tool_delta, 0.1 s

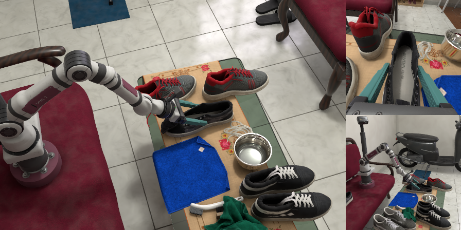R 56 1207 842, 77 59 23, 28 0 -96, 66. Camera 1712, -3 82 57, 100 3 0

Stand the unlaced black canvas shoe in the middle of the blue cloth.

R500501500500500500492
